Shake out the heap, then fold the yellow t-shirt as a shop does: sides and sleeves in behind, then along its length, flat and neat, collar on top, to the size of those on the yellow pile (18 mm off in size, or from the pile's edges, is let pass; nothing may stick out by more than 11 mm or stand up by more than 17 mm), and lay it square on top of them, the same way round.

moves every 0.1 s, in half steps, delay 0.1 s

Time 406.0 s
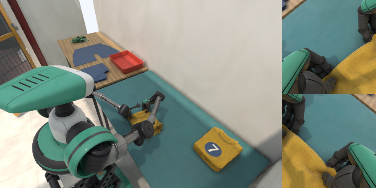C542 R507727450493599485432507573003t517543621i519561625m505560625r488556622l473557609e500672365 L477727434521598499525494404002t518456620i523438625m504439624r488443622l472441609e403677457

Rt502524487 L502510495m501509496r500502500l501501500
Rt501525487 Lt501477488i498522491m500510496l501501500
Ri497478492m500489496r500499499l500499500 L501508497
Ll500501500
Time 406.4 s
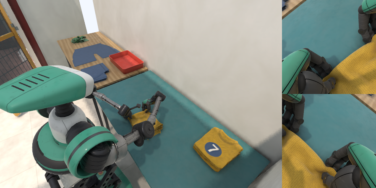C542 R507727450493599485432507573003t519543621i523561626m504560625r488555622l472556609e501672365 L477727433521598499525494404001t518455620i522438626m504439625r488445622l473443609e403678456

Ri498478491r500498500 Lt502477488m501510496
R504510498t502526487i500477491r500498500l500499500
L499510498
Rm501489495 Li499523491r500501500
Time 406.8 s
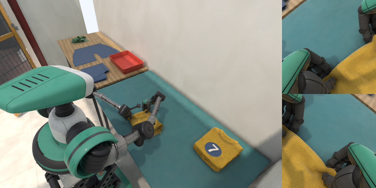C542 R507727450493599485432507573002t518543621i522561626m503559625r487553622l472555609e501672365 L478727433521598499525494403001t518455620i521438626m504439625r488445622l473444609e403678456

Rt501527486m501488495r500498500l500499500
hold
Ri497476490 Lt501476487l500501500
hold
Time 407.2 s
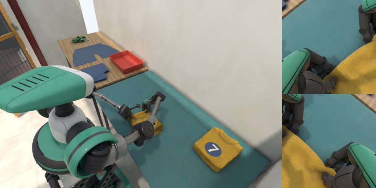C542 R507727450493599485432507573002t519543622i523561626m503559626r487552622l472554609e501672365 L477727433521598499525494403001t519455621i525439626m504440625r488445622l472444609e403678456

R503510496r500499499l500499500 Lm501510496
R504506496 L501506497
R504500496 L503500496r500501500
R504492496t501528485 L504492496
R506484495 L504482494
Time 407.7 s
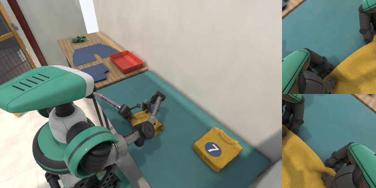C542 R508726449493599484432507573002t519542622i523561626m503559626r487552622l472553609e501673364 L478726433520598499525493403001t519455621i525439626m504440625r488446622l472445609e403678456

R506474495500502500500r500499500 L503474492m500510496e511484504
R505466493 L504466491e516468510
R504464491m502488495 L506464490498502501500e522456513
R506464490i497476490 L506464490t500475487i495523491m500510495e525450514
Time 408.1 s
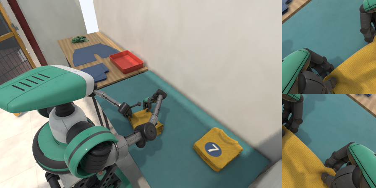C542 R509720448493599484433507574002t519542622i523561626m503558626r487551622l472553609e503672362 L478720431520598498525493403001t519456621i525439626m504440625r488446622l472445609e406674457

R509466491501500502500 L506464490r500501500e526448512
R507464492 L508464489501500502500l500501500e529448508
R508464489501500502500 L507464487t500474486m501511495r500501500e529448504
R507466487503500501500 L507464487501500502500i495523490l500501500e526450503
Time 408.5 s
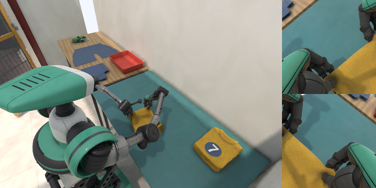C542 R511711446493599485433506574002t518542622i520561626m505558626r487551622l472553609e506671359 L480712429519598499525494403001t519456621i525439626m503441625r488447622l472445609e411663460

R507464487503500501500 L507464487503500501500e525450501
R507466487501500502500 L509466487r500501500e525452496
R508464489501500502500 L509464487501500502500t500472485i489520492l500501500e524454495
R509466487503502501500 L509464487501500502500e521454494
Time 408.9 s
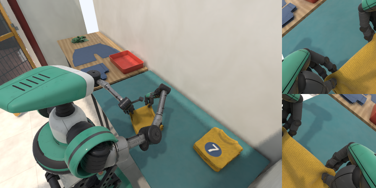C542 R512703443492599487433504574002t518542622i520561626m505558626r487551622l472553609e509670357 L482703427519598500525496403000t518456622i530443625m504440625r488448622l472446609e417653460

R507470487 L507470487i492520491e519460493
R506474490501500502500 L506474490503500501500t505475486i498524490m501511496e516466492
R504482491501500502500 L504482491r500501500e513476494
R504486494 L504486494501500502500t503474486e509482496
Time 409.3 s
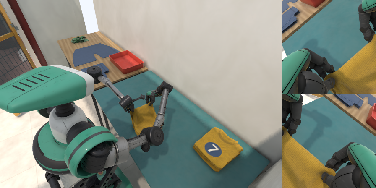C542 R514697441491599488433503574002t518542622i520561626m505558626r487551622l472553609e511669354 L483697424518598502525498403000t516455621i525441626m504442625r488448622l472447609e421645458

R503492496 L503494496m501511495l500501500e505488497
hold
R500502500 Li496524490
Lr500501500
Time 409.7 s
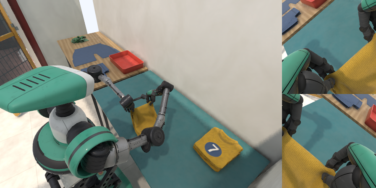C542 R514695440491599488433502574002t518542622i520561626m505558626r487551622l472553609e512669353 L484695424517598502525498403000t515454622i522440627m504442626r488449622l472448609e422642458

Lt504473485
Lm501511495
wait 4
L499500498
hold
hold
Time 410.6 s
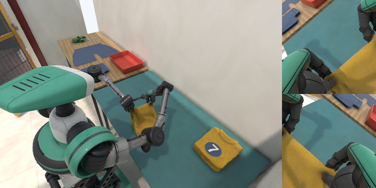C542 R514695440491599488433502574002t518542622i520561626m505558626r487551622l472553609e512669354 L484695424517598502525498403000t514455622i516440627m503442626r488450622l472448609e422642458

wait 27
R502496499 L501496497
R503488496501500502500 L502488495500502500500e504486496
R504480494503500501500 L504480491e506474495
R503474492 L505474488503502501500e513468489
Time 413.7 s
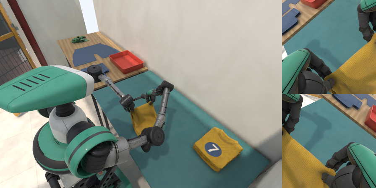C542 R514694440490599489433502574002t518542622i520561626m505558626r487551622l472553609e512668353 L484694423517598502524498403000t514455622i516440627m504442626r488450622l472448609e423641457

R504468489503502501500 L506468486e513464489
R508462489 L508462485503502501500e513458487
R507460487503502501500 L509460487e511456486
R507458487504502503500 L507460487503502501500e510456484
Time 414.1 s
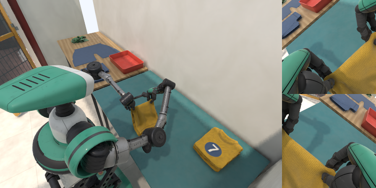C542 R515687438490599491434500575002t518542622i520561626m505558626r487551622l472553609e514667352 L485687421517599504523500403000t514455622i516440627m504442626r488450622l472448609e425633455

R506458486 L505458488503502501500e506458486
R506460486503502501500 L504460491503502501500e503460487
R508460485503504501500i500475490 L504460496503504501500e498452487
R508460485504504503500 L504460498503504501500e493444486
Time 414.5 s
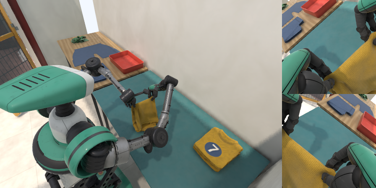C542 R517678435489599493434498575002t518543622i520561626m505558626r487551622l472553609e516664350 L487677418516599506522502402000t514455622i516440627m504442626r488450622l472448609e427625452

R510458484505508502500r500499500 L502458499505508502500e490444485
R509456482506514504500t502529485l500499500 L501454497506514504500e487440482
R508458480506518504500m500488494 L501456497508518503500e484442481
R509456482508518503500 L502456499508518503500e479442481
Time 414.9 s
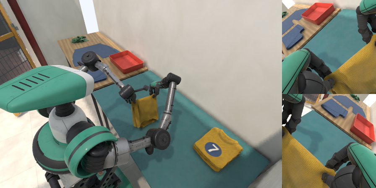C542 R518669432486599498440494579002t517542622i519561627m505558626r487551622l472553609e518663346 L487668418515599508516506401000t515455622i516440627m504442626r488450622l472448609e425613448

R509462482508516503500 L500462500508518503500e476446483
R509470482506516504500m500487494 L500468500508518503500e478452482
R509478482506518504500 L501478502507518501500e476456483
R507486483505520502500 L502486504504518500500e475462486
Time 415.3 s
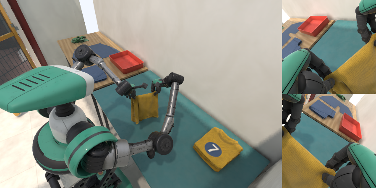C542 R520660428484599505450488586002t517543622i519561627m504558626r487551622l472552609e520663341 L488659418514598512502512401000t515455622i516439627m504442626r488450622l472448609e420601445

R505492484504520500500t503529484i500474489 L500490504504518500500e476476496
R506492486504520500500r500499500 L501490506504520500500m501511495
R506494486504520500500 L502492508504520500500
R506492486504520500500 L504492512504520500500
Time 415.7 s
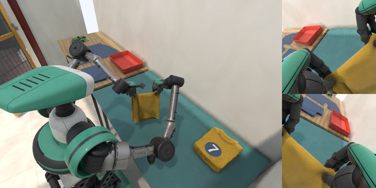C542 R522657425485598511464484592002t517543622i522561627m503559627r487551622l472552609e522666335 L488657419516598514488516402000t515455622i516439627m504442626r488450622l472448609e415596444

R504494485504520500500 L505494511504520500500
R504494485504518500500 L504496512504520500500
R504496485503518501500 L503496510504520500500
R504496487504520500500 L504496512505520497500
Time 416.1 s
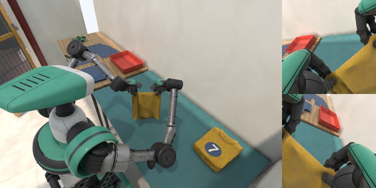C542 R523655422487598517478481596002t517543622i523561627m503559627r487551622l472552609e522668329 L489655422517597514473519405000t515455622i516439627m504443626r488450622l472448609e411596447

R504498487504520500500 L506498513505520497500
R504498487504520500500 L506498513504518500500
R504498487504520498500 L505498511504518500500
R503498487504520498500 L504498509504520498500
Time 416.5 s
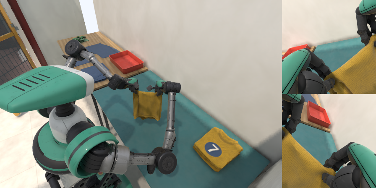C542 R524654419490597522492478597002t517543622i523560627m503559627r487551622l472552609e522670324 L491654425520597515460522411000t515455622i516439627m504443626r488450622l472448609e407597450

R503498487504520500500 L506498508504520498500
R503500487504520498500 L507498510504520498500
R503500487504520498500 L507498510505520497500
R501500488504520498500 L507500510504520496500l500501500
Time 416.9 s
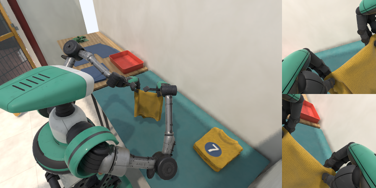C542 R525654416494596526507475597002t517543622i523560627m503559627r487551622l472552609e522671319 L492653427523596515447525419000t515455622i516439627m504443626r488450622l472448609e403599453

R499500489504518498500 L508500512503518496500
R499500489504518498500 L508500512504518498500
R499500489504520498500 L510500511505520497500
R500500487504520498500 L512500510505520497500
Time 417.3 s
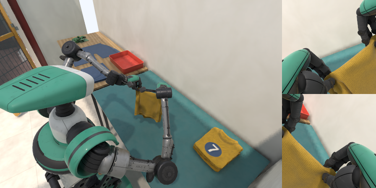C542 R525653414499596529520472594002t516543622i523560627m503559627r487551622l472552609e522672315 L495653429526595514436528428000t516455622i516439627m504443626r488450622l472449609e398601457

R500500487504520498500 L513500512504520498500
R499500489504520498500 L511500513504518498500
R498500492503516496500 L510500511503516496500
R498502492503514496500 L508500507503514496500i503526489
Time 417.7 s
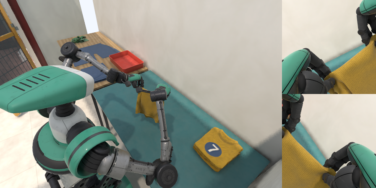C542 R525653412505595532534469589002t516543622i523560627m503560627r487551622l472552609e521672312 L497652431529595513427531439000t516455622i516439627m504443626r488450622l472449609e395604460

R499502494502510499500 L505502506502510499500
R500502496500508500500 L504502503502508499500t503473485
L503502501
Li496526489r500501500
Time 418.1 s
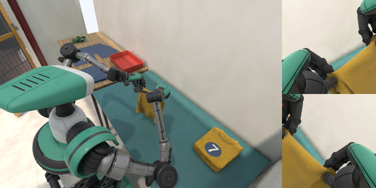C542 R525653411509594532541467585002t515543622i523560627m503560627r487551622l472552609e521672311 L499652432531594512422533446000t519454622i524440627m504445625r488450622l472449609e393606461

Lt500472485
hold
Lm501509496
hold
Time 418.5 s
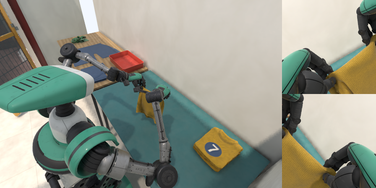C542 R525653411509594532541467585002t515543622i523560627m503560627r487551622l472552609e521672311 L499652432532594512422533447000t518454622i521439627m504445625r488451622l472449609e392606461

Lt502473484
hold
hold
hold
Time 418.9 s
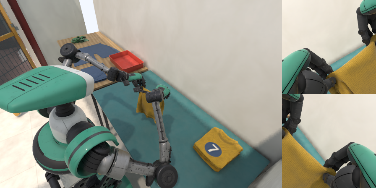C542 R525653411509594532541467585002t515543622i523560627m503560627r487551622l472552609e521672311 L499652432532594511422533447000t518454622i521439627m505445625r488451622l472449609e392606461

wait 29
L500500500
R505500502 L505500502
R511500504 L511500504498500501500
R517500507499500503500 L518500504
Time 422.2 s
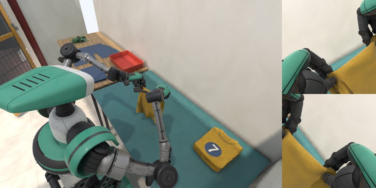C542 R526653411509594532541467585002t515543622i523560627m503560627r487551622l472552609e521672311 L500652433532594512422533447000t518454622i521439627m505445625r488451622l472449609e393606461

R524498508497500504500 L524498508496500502500
R530496510496500504500 L530496512496500504500e519494493
R535496512495500503500 L534496514496500504500e522494491
R538496513495500503500 L536496513496500504500e524494490
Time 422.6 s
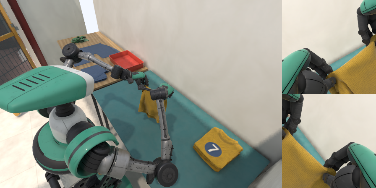C542 R531652412507595530542470586002t515543622i523560627m503560627r487551622l472552609e522671313 L505651434530595509421530446000t518454622i521439627m505445625r488451622l472449609e396606460

R538496513496502504500 L538496514495500503500e528502493
R538496513496502504500 L538496514495500503500e528504493
R538496514496500504500 L538496513496500504500
R538496514496500504500 L537496515496498504500
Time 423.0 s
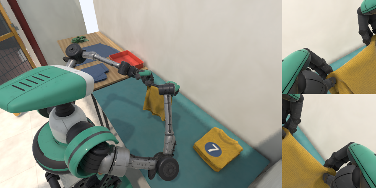C542 R540651416503597525543476587002t515543622i523560627m503560627r487551622l472552609e524667319 L514650437526596505420524445000t518454622i521439627m505445625r488451622l472449609e404607458

R538494513495500503500 L537496515495498503500
R538496513495500503500t504530484r501498499l501499500 L537498515495500503500
R538496513496502504500 L537496515495500503500
R536496513496502504500 L536496513496500504500
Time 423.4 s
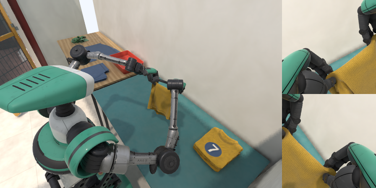C542 R548649418500598521543481588002t515543622i523560627m503560627r487551622l472551609e525663325 L522649440523597501420519443000t518454622i521439627m505445625r488451622l472449609e411609456

R535496512496500502500 L536496513496500504500
R532496511496500502500m501485493 L532496511495500503500
R527496509496500502500 L527498509496500502500e522502487
R521498505 L518498509498500501500e514496488
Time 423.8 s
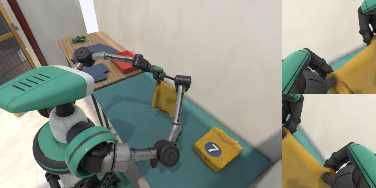C542 R555648421497598519544484589002t515542622i523560627m503560627r487551622l473551609e525660329 L529648442520598497419515443000t518454622i521439627m505445625r488451622l472449609e416610454

R513498504498500501500 L512498505
L506500504
hold
hold
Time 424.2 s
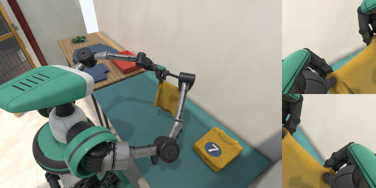C542 R558648422496598517544486589002t515542622i523560627m502560627r487551622l473551609e525657331 L532647444519598497419514443000t518454622i521439627m505445625r488451622l472449609e419610452

hold
L499500498
hold
R501502497 L499500498
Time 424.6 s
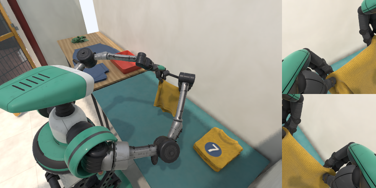C542 R558648422496598517544486589002t515542622i523560627m502560627r487551622l473551609e525657331 L532647444519598497419514443000t518454622i521439627m505445625r488451622l472449609e419610452

L497500499
hold
hold
hold
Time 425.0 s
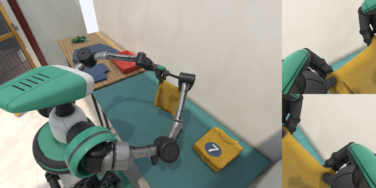C542 R558648422496598517544486589002t515542622i523560627m502560627r487551622l473551609e525658331 L532647443519598497419514443000t518454622i521439627m505445625r488451622l472449609e419610452

hold
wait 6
Re496508513
R499500498e487520529
Re483524538
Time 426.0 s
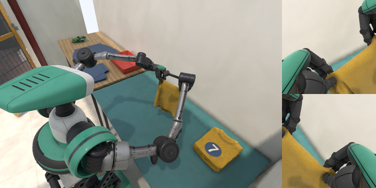C542 R558647421496598517544486589002t515542622i523560627m502560627r487551622l473551609e524660334 L532647443519598497419514443000t518454622i521439627m505445625r488451622l472449609e419610452

Re483522538
hold
hold
hold
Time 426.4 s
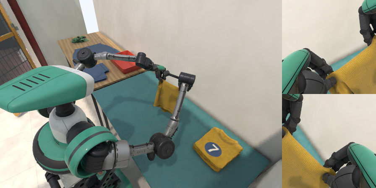C542 R558648422496598517544486589002t515542622i523560627m502560627r487551622l473551609e522663338 L532647444519598497419514443000t518454622i521439627m505445625r488451622l472449609e419610452

L499500498
hold
hold
B501498497
B505489487
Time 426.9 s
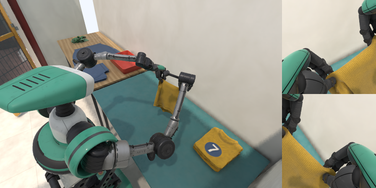C542 R558647421496598517544486589002t515542622i523560627m502560627r487551622l473551609e522663338 L532647443519598497419514443000t518454622i521439627m505445625r488451622l472449609e419610452

B510475471
B515462456
B519452444
B521447438
